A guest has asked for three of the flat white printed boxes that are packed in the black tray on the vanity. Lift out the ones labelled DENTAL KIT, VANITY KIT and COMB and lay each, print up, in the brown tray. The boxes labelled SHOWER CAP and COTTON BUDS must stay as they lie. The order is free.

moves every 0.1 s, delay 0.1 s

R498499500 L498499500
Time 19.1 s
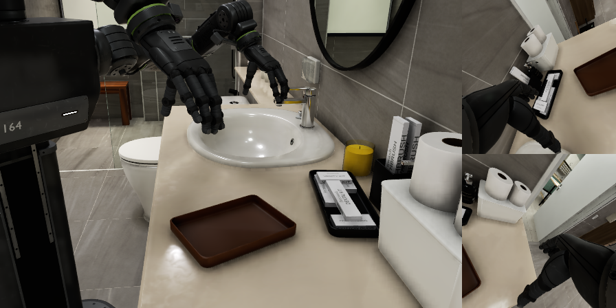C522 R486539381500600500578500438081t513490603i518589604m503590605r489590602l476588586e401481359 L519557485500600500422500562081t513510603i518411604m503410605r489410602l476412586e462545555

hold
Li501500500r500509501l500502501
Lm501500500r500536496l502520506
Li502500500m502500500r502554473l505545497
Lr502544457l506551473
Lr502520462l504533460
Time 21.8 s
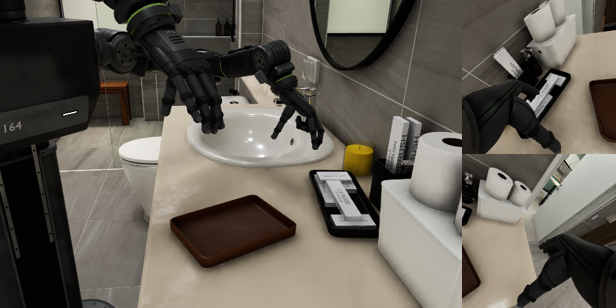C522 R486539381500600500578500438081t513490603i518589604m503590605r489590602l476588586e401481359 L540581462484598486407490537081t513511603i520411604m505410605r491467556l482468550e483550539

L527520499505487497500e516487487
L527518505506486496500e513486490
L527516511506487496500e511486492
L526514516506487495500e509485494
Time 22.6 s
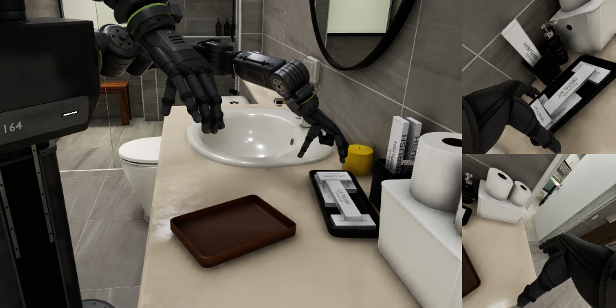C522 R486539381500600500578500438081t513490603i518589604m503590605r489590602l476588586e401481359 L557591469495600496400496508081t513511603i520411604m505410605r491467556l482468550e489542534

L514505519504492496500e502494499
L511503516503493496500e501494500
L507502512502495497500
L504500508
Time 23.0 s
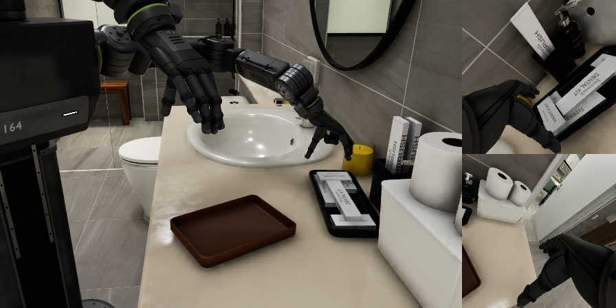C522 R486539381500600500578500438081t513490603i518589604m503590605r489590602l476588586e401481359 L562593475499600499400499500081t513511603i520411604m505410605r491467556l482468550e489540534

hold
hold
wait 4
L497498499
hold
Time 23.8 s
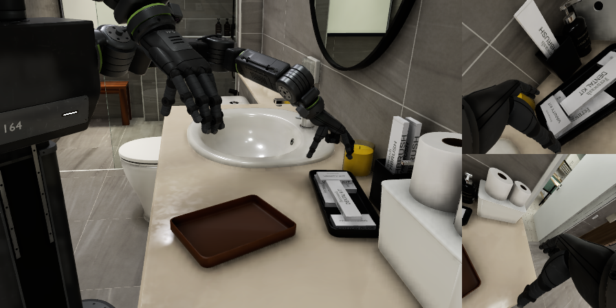C522 R486539381500600500578500438081t513490603i518589604m503590605r489590602l476588586e401481359 L562593476500600500400500499081t513511603i520411604m505410605r491467556l482468550e489539534

hold
hold
L500503500
L503508501
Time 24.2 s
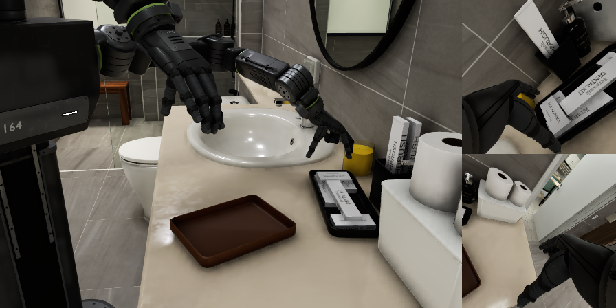C522 R486539381500600500578500438081t513490603i518589604m503590605r489590602l476588586e401481359 L562593476500600500400500499081t513511603i520411604m505410605r491467556l482468550e489539534

L507517501
L510525501
L510530500
L509530500
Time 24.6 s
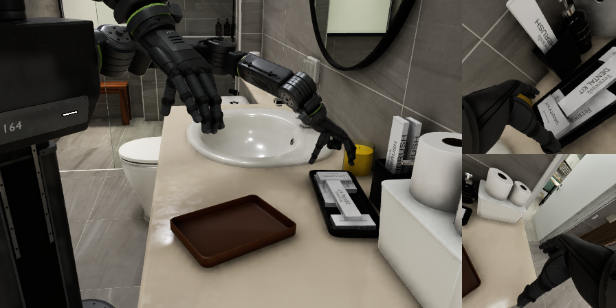C522 R486539381500600500578500438081t513490603i518589604m503590605r489590602l476588586e401481359 L565600476500600500400500499081t513511603i520411604m505410605r491467556l482468550e491542532

L505525500
L502518500
L500510500
hold
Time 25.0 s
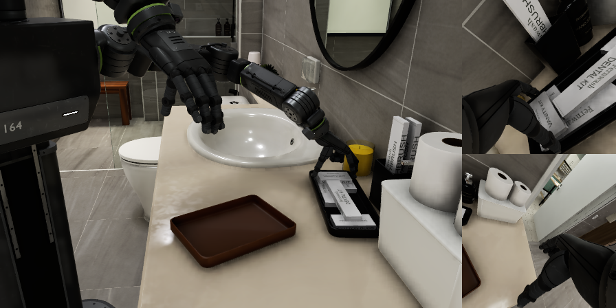C522 R486539381500600500578500438081t513490603i518589604m503590605r489590602l476588586e401481359 L567607476500600499400500499081t513511603i520411604m505410605r491467556l482468550e492545530

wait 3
R499500500 Lm500499500
Lt500497501i500505501m500502500
Lt500495501i500508501m500505500
hold
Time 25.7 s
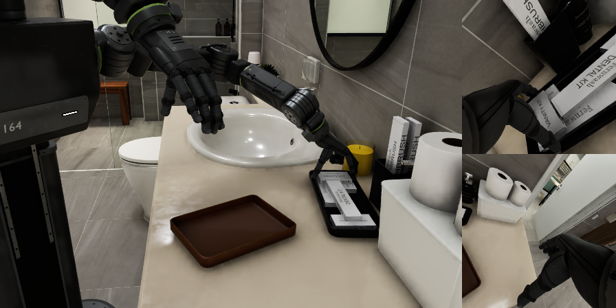C522 R486539381500600500578500438081t513490603i518589604m503590605r489590602l476588586e401481359 L567607476500600500400500499081t513509604i520414605m505412605r491467556l482468550e492545530

Lt500498501i500502500m500505500
Li500499500m500505500
Lm500505500
Lt500495501i500503500m500501500
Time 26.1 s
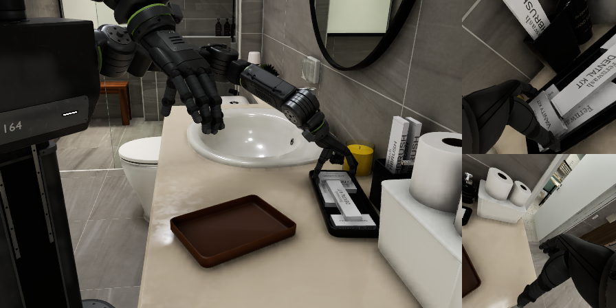C522 R486539381500600500578500438081t513490603i518589604m503590605r489590602l476588586e401481359 L567607476500600500400500499079t513509604i520416605m505417605r491467556l482468550e492545530

Lt500489502i500505501m500502500r500499498l500499499
Lt500485503i500507501m500505500r500500497l501500498
Lt500484503m500506500l501500498
L499499500i499507501m500507500r500500497l501500498
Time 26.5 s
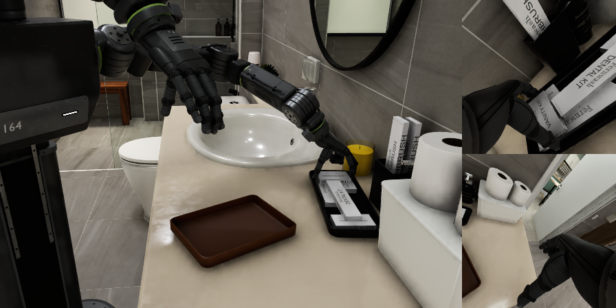C522 R486539381500600500578500438081t513490603i518589604m503590605r489590602l476588586e401481359 L567607476500600500400500499076t513506604i520418605m505417605r492466554l482467549e492545530

L499493500i499508501l501500498
L497486499r500500498l501500498
L490475496500503500500r500500498l500500498
L480468490500506500500
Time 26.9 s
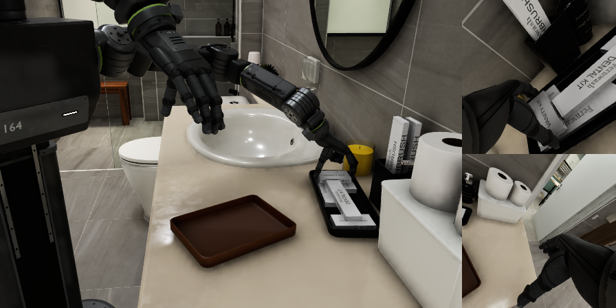C522 R486539381500600500578500438081t513490603i518589604m503590605r489590602l476588586e401481359 L566605476500600500400500499075t512506605i520418605m505418605r492467551l483467547e491544531

L465473480500512500500r500500498l500500498
L452483471500517500500
L447493464500522500500
L449498460500524500500r500499498l500499499
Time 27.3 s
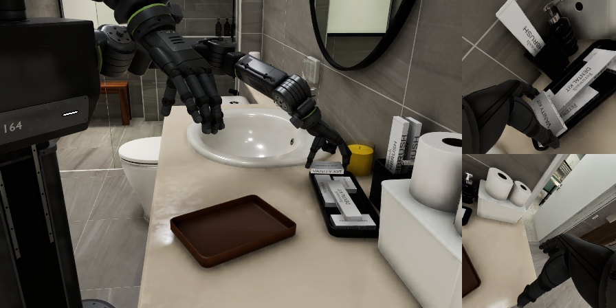C522 R486539381500600500578500438081t513490603i518589604m503590605r489590602l476588586e401481359 L556598470500600500401500512075t512506605i520418605m505418605r492467549l482467545e489540535

L454499457500525500500
L459500456500526501500
L462499456500526501500
L463499456500526501500e508507489
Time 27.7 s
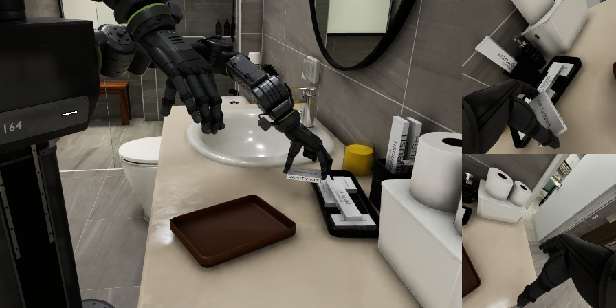C522 R486539381500600500578500438081t513490603i518589604m503590605r489590602l476588586e401481359 L542597457500600500408500539075t512506605i520418605m505418605r492466548l482466544e489542534

L463499456500525500500
L463499456500525500500
L464500456500525500500
L465500457499525500500
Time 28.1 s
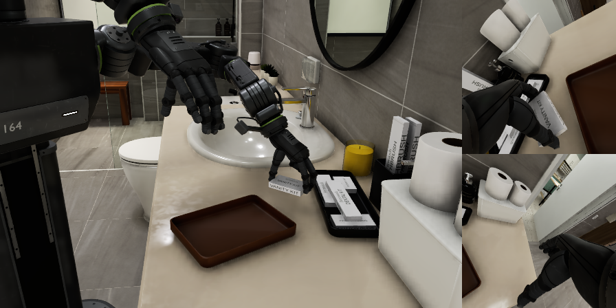C522 R486539381500600500578500438081t513490603i518589604m503590605r489590602l476588586e401481359 L531597443500600501422500563075t512506605i520418605m505418605r492466548l482466544e492545529

L469505463499524500500
L474510470499522501500
L482515481500517500500
L490517489500512500500
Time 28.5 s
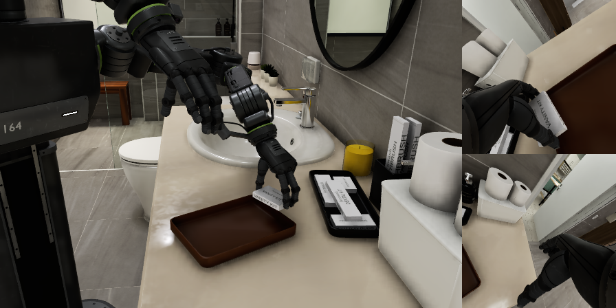C522 R486539381500600500578500438081t513490603i518589604m503590605r489590602l476588586e401481359 L521599431500600500441500581075t512506605i520418605m505418605r492466548l482466544e495549524

L496513496500507500500
Lt501487502r500499499l500499499
L499502500
hold
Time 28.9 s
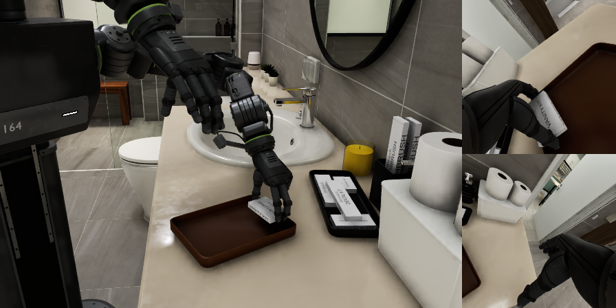C522 R486539381500600500578500438081t513490603i518589604m503590605r489590602l476588586e401481359 L520604429500600500448500585075t513506605i520418605m505418605r492465547l482466543e495550523

hold
Lr499499500
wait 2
L498503500
L498507500
L498513500
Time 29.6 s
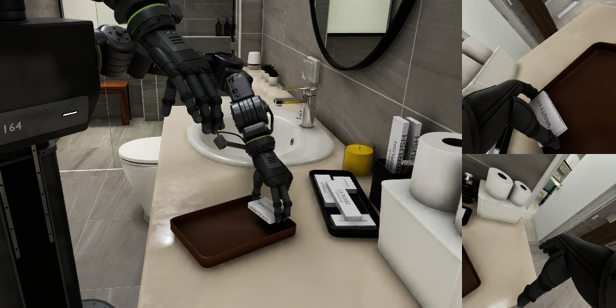C522 R486539381500600500578500438081t513490603i518589604m503590605r489590602l476588586e401481359 L520604429500600500448500585075t513506604i520418605m505418605r491464547l482465543e495550523

L499516500500499500500
L499516500
L499513500
L498509500
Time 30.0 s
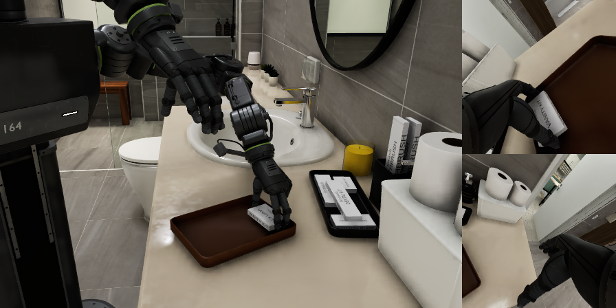C522 R486539381500600500578500438081t513490603i518589604m503590605r489590602l476588586e401481359 L520609429500600500447500585075t513506604i520418605m505418605r491464547l482465543e495552522

hold
hold
hold
hold
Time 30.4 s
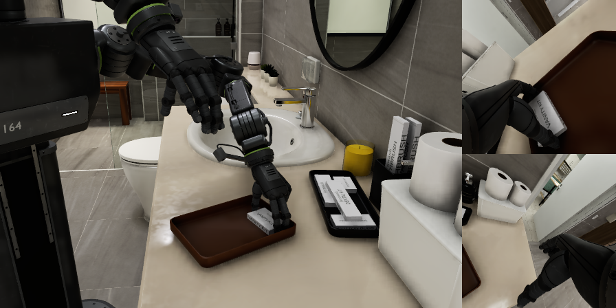C522 R486539381500600500578500438081t513490603i518589604m503590605r489590602l476588586e401481359 L520611429500600500447500585075t513506604i520418605m505418605r491464547l482465543e494553522

Lt500491502i500506501m500505501
Lt500497500i500502500m500502500
Lt500501500i500499500m500499500
Li500498500m500498500
L499500500t500501500i500498500m500498500
Lt500501500i500498500m500497500
Lt500502499i500498500m500496500
Li500498500
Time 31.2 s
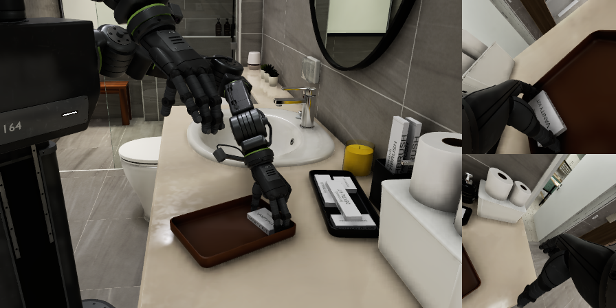C522 R486539381500600500578500438081t513490603i518589604m503590605r489590602l476588586e401481359 L520611429500600500447500585081t513510603i520414605m505415605r491464547l482465543e494553522

L499499500t500501500m500497500
L499495500t500499500m500498500
L499490500
L499481500i500499500m500499500r500500501l500500501
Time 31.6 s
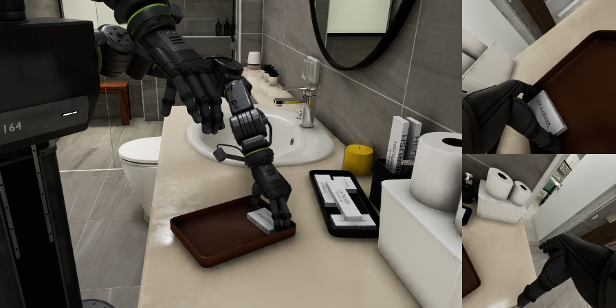C522 R486539381500600500578500438081t513490603i518589604m503590605r489590602l476588586e401481359 L520610430500600500447500585081t513509603i520413605m505412605r491464547l482465543e494552522

L499474500r500500503l500501503
L498475500r500501503
L498479499m500501500r500502505l501501504
L499487500r500501503l500500503
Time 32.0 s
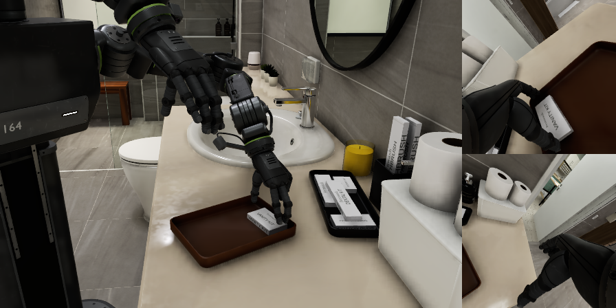C522 R486539381500600500578500438081t513490603i518589604m503590605r489590602l476588586e401481359 L520603430500600500447500585081t513509603i520412605m505412605r491466551l482466546e495550523

Lr500500503
Lr500500502l500500501
Ll501500501
Lr500500502
hold
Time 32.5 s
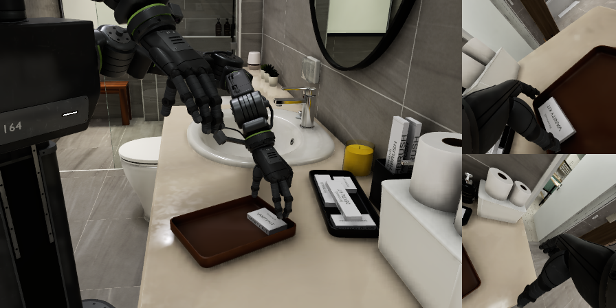C522 R486539381500600500578500438081t513490603i518589604m503590605r489590602l476588586e401481359 L520601430500600500447500585081t513509603i520412605m505412605r491466555l482466549e495549523

L500499500500499500500t500490501i500505500m500506500l500501501
L503499502500497500500t500484501i500511500m500512500
L508498505500492500500t500484501i500512500m500513500
L515497508500486500500t500493500i500512500m500512500
L522497511500481500500t500494500i500506500m500505500
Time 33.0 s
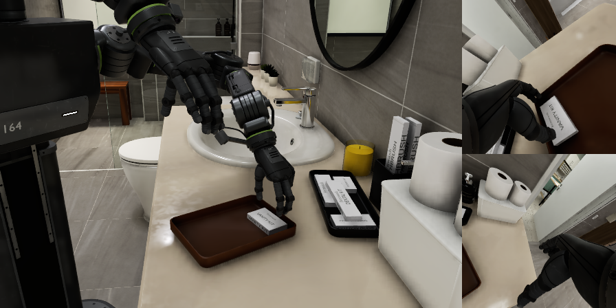C522 R486539381500600500578500438081t513490603i518589604m503590605r489590602l476588586e401481359 L522601431499600500441500581055t513493604i520426605m505426605r491466555l482467550e495549524

L527496514500478499500i500506500m500505500
L530496515500475499500t500494500i500501500m500501500e502497498
L530496516500474499500t500499500i500502500m500502500
L531496516500474499500t500497500i500502500
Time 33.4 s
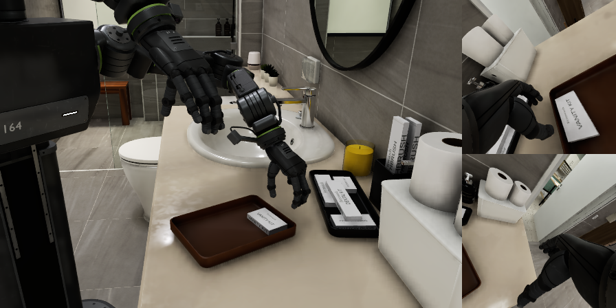C522 R486539381500600500578500438081t513490603i518589604m503590605r489590602l476588586e401481359 L532600435500600500422500563046t513489604i520430605m505430605r491466555l482467550e495548523

L531496516500474500500t500501500i500501500
L532495516500474500500m500501500
L533495516500474500500
L536496517501474499500
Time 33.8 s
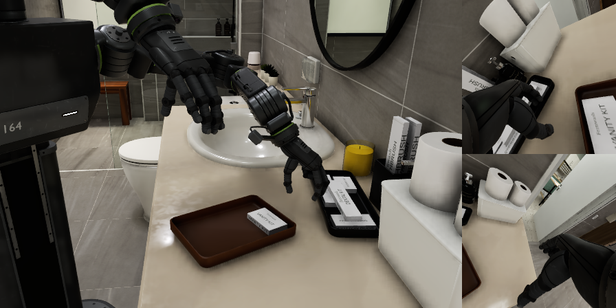C522 R486539381500600500578500438081t513490603i518589604m503590605r489590602l476588586e401481359 L542599440499600499408500539045t513489604i520431605m505431605r491466555l482467550e496549522

L540497518501474499500
L546498517501475499500
L551501517500476499500
L545504513500480499500
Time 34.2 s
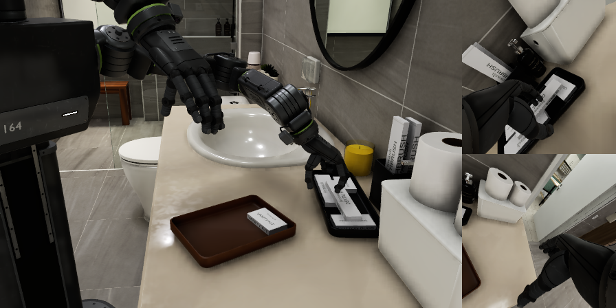C522 R486539381500600500578500438081t513490603i518589604m503590605r489590602l476588586e401481359 L557599446499600500401499512046t513489604i520431605m505431605r491466555l482467550e498551517

L530509509500485499500
L515510504501491499500
L505507502501495499500
hold
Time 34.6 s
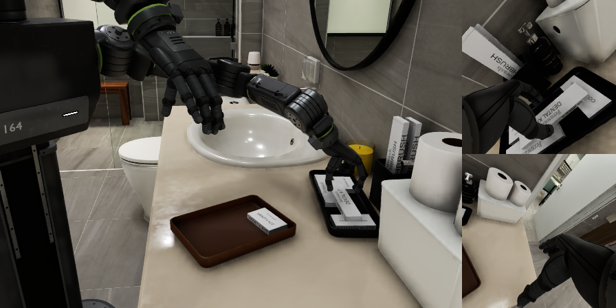C522 R486539381500600500578500438081t513490603i518589604m503590605r489590602l476588586e401481359 L565601448500600500400500498046t513489604i520431605m505431605r491466555l482467550e499553512

L499501501500499500500
hold
hold
hold
hold
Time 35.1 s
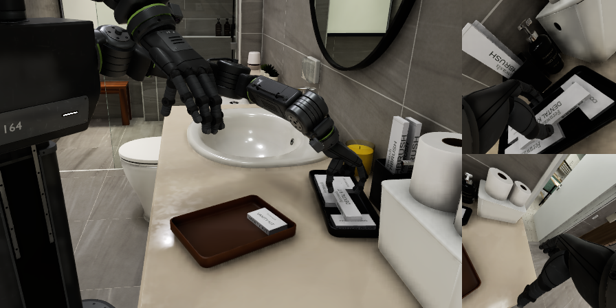C522 R486539381500600500578500438081t513490603i518589604m503590605r489590602l476588586e401481359 L565602448500600500400500497046t513489604i520431605m505431605r491466555l482467550e499553512

L498504500
L498510500
L499515499
L499515499
L499511499
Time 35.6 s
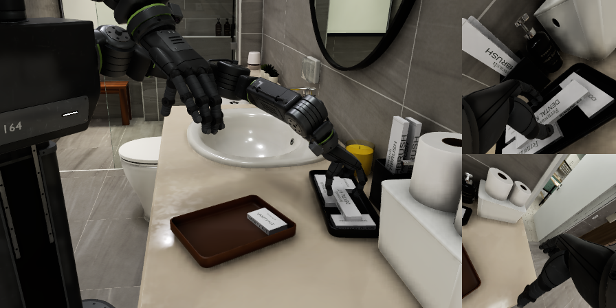C522 R486539381500600500578500438081t513490603i518589604m503590605r489590602l476588586e401481359 L565605448500600500400500497046t513489604i520431605m505431605r491466555l482467550e499554511

hold
hold
hold
hold
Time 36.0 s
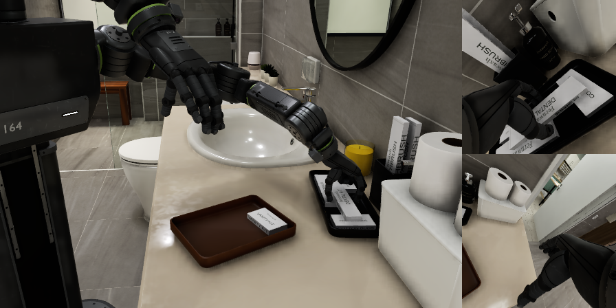C522 R486539381500600500578500438081t513490603i518589604m503590605r489590602l476588586e401481359 L565608448500600500400500497046t513489604i520431605m505431605r491466555l482467550e499555511

Lt500495500i500505500m500505500
hold
Li500505500m500505500
Lt500496500i500505500m500505500
Lt500496500i500505500m500505500
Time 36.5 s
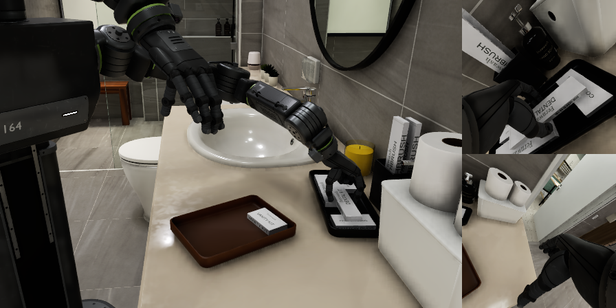C522 R486539381500600500578500438081t513490603i518589604m503590605r489590602l476588586e401481359 L565608448500600500400500497037t513486604i520437605m505436605r491466555l482467550e499555511

Lt500496500i500505500m500505500
Lt500501500i500505500m500502500
Lt500496500i500501500
Lt500491498i499502499m500503499r500500498l501500499
Lt501486497i499504498m500504498l501500498
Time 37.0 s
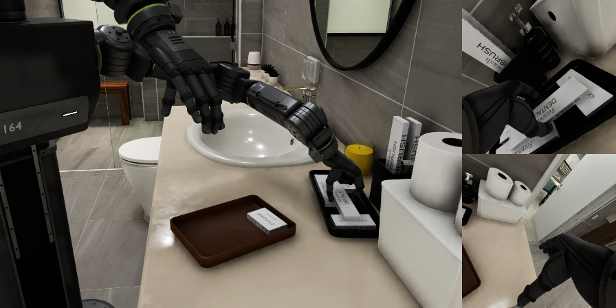C522 R486539381500600500578500438081t513490603i518589604m503590605r489590602l476588586e401481359 L565608448500600500400500497031t513484604i520440605m505440605r491466554l482467549e499555511

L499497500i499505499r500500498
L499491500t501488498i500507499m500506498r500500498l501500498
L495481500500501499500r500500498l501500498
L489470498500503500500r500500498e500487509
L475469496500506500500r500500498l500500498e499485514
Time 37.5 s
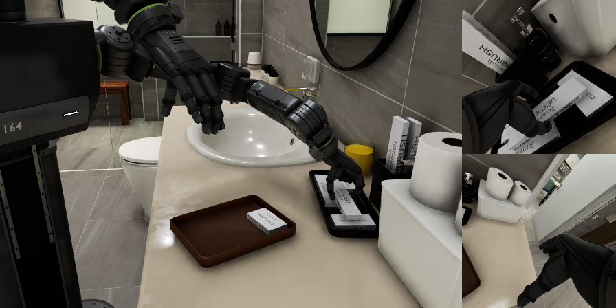C522 R486539381500600500578500438081t513490603i518589604m503590605r489590602l476588586e401481359 L564605448500600500400500498030t513483604i520441605m505440605r491466552l483467547e499553512

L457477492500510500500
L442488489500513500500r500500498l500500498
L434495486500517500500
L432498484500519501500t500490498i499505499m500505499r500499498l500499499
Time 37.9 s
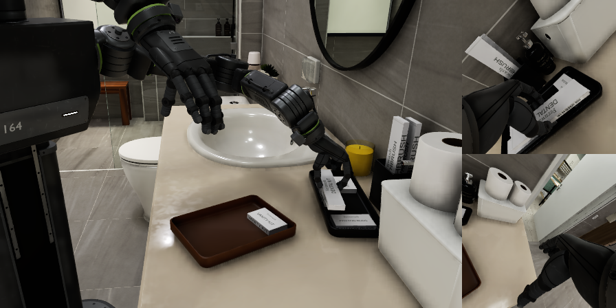C522 R486539381500600500578500438081t513490603i518589604m503590605r489590602l476588586e401481359 L552598446501600500400501508019t513476603i520445604m505444604r492466550l482467545e497550519

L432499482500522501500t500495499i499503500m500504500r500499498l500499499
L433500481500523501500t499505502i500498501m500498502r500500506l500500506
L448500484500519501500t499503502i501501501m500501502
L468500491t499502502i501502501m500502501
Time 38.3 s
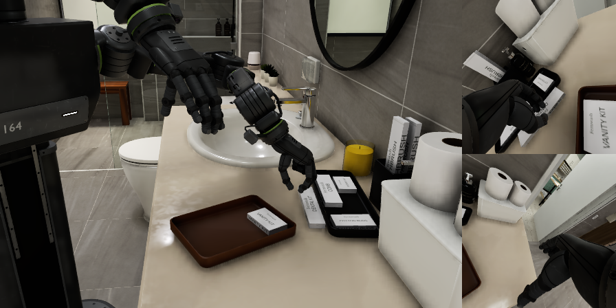C522 R486539381500600500578500438081t513490603i518589604m503590605r489590602l476588586e401481359 L531598440501600500405501531014t513473603i519447605m505446604r492466552l482467547e495549523

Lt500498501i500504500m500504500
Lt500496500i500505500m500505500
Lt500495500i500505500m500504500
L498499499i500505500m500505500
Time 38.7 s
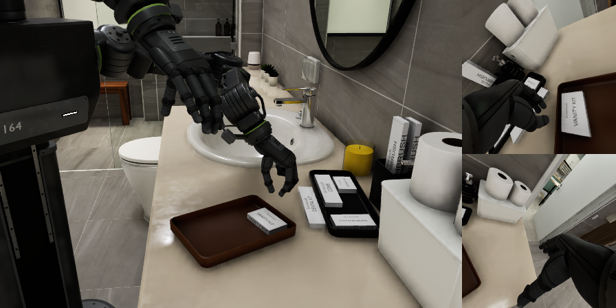C522 R486539381500600500578500438081t513490603i518589604m503590605r489590602l476588586e401481359 L526598439500600500407500538008t513471604i520451605m505451605r492466555l482467550e495549523

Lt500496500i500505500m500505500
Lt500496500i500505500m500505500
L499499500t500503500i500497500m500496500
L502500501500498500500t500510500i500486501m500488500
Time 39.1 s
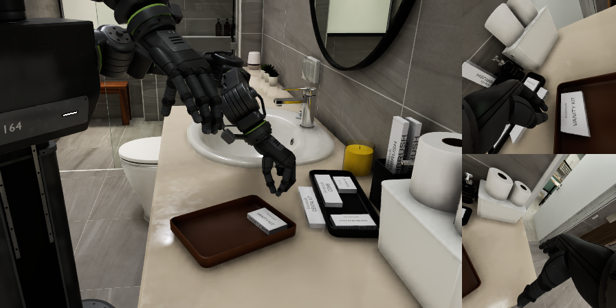C522 R486539381500600500578500438081t513490603i518589604m503590605r489590602l476588586e401481359 L525598438500600500407500538000t513467604i520457606m505456605r492466555l482467550e495549523

L505502502500496500500t500515500i500484500m500483500
L512505504500492500500t500518500i500481499m500482500
L518508506500488500500t500515500i500486499m500486500
L525511507500484499500
